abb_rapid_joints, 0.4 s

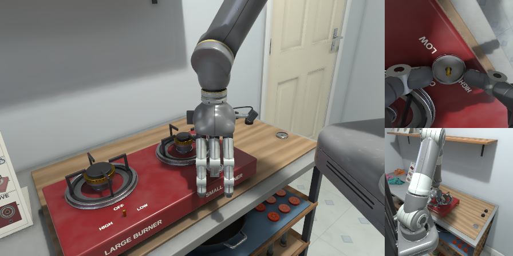R joints -33 25 27 128 -25 35 -108, 269 358 910, -4 3 -100, -99 16 5, 37, tips 0 -31 158, 30 95 176, 0 29 160, -30 95 176. Torso joints 779. Base. Camera -275 455 1289, 90 -8 -43, -12 -99 -6
MoveAbsJ [-33.5,24.7,26.9,128.0,-24.6,35.3,-107.9], vmax, fine, tool0;
g_MoveTo 36.9;
Set_thumb [0.0,-31.4,157.7];
Set_index [30.3,94.8,176.0];
Set_middle [0.0,28.8,160.2];
Set_ring [-30.3,95.4,175.8];
Set_torso [779.4];
Set_base [0.0,0.0,0.0];

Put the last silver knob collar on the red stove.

MoveAbsJ [-28.1,21.2,28.6,129.0,-22.6,37.9,-113.2], vmax, fine, tool0;
g_MoveTo 48.7;
Set_thumb [0.0,-37.4,158.7];
Set_index [30.3,114.8,164.6];
Set_middle [0.0,34.7,161.2];
Set_ring [-30.3,118.5,162.4];
